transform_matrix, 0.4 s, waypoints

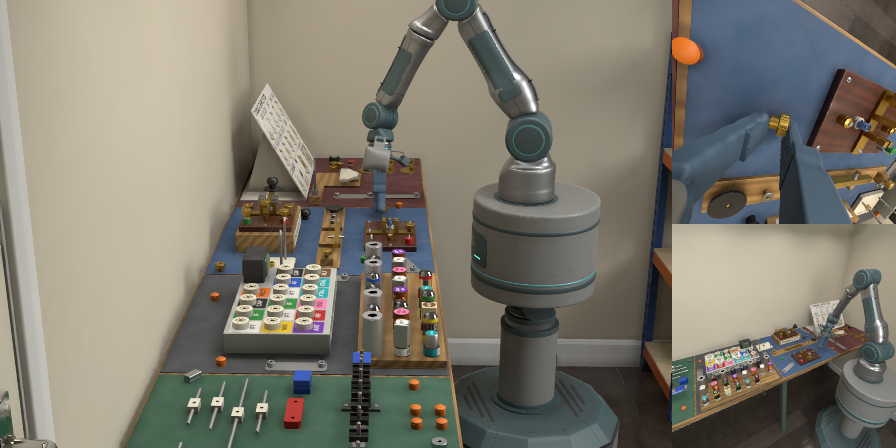R 431 -33 794, 6 36 -93, 14 92 36, 19. Base. Camera 842 2542 1626, -11 -94 -32, -99 12 -1
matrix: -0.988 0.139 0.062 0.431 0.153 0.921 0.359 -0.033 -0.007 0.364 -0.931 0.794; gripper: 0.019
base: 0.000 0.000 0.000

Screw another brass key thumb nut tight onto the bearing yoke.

matrix: -0.988 0.140 0.063 0.430 0.153 0.923 0.354 -0.033 -0.008 0.360 -0.933 0.790; gripper: 0.010
base: 0.000 0.000 -0.001
